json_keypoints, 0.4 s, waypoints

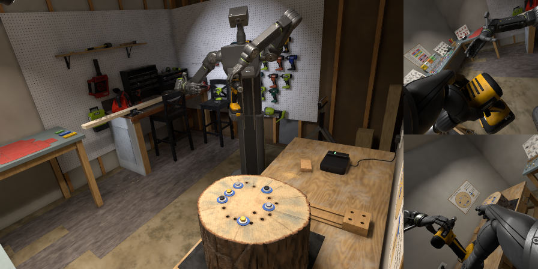R 445 -176 1256, -20 98 -1, 98 20 -5, 81, tips 2 -24 95, 21 110 93, 3 110 99, -13 107 94, -28 97 79. L 458 43 1265, -15 -8 -99, -48 88 0, 47, tips 13 -11 105, 17 -70 105, 3 -71 106, -11 -68 102, -23 -68 91. Base. Camera 1880 449 1566, -84 -39 -38, -37 92 -12
{"right": {"points": [469.7, -294.0, 1256.5, 396.1, -186.7, 1258.4, 494.5, -166.3, 1253.3], "thumb": [1.6, -24.2, 94.9], "index": [20.7, 109.7, 92.6], "middle": [3.0, 110.3, 99.0], "ring": [-12.6, 107.4, 94.4], "little": [-27.6, 96.7, 79.3]}, "left": {"points": [475.9, 52.6, 1383.4, 441.8, 72.5, 1265.2, 474.0, 13.6, 1265.1], "thumb": [12.9, -10.7, 104.8], "index": [17.3, -70.2, 105.3], "middle": [3.1, -70.7, 105.8], "ring": [-10.7, -68.5, 101.9], "little": [-22.9, -67.5, 91.4]}, "base": [0.0, 0.0, 0.000]}

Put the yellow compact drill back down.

{"right": {"points": [468.9, -293.0, 1256.6, 395.5, -185.6, 1258.6, 493.6, -165.3, 1253.4], "thumb": [1.3, -23.6, 95.3], "index": [20.8, 109.8, 92.8], "middle": [3.0, 110.5, 98.9], "ring": [-12.9, 107.3, 94.1], "little": [-27.5, 96.8, 79.5]}, "left": {"points": [370.5, 161.7, 1315.8, 345.7, 181.3, 1197.1, 359.9, 131.1, 1197.4], "thumb": [15.4, -46.6, 93.8], "index": [16.8, -50.4, 102.2], "middle": [3.5, -58.9, 103.2], "ring": [-9.8, -64.1, 101.2], "little": [-22.5, -65.3, 91.5]}}
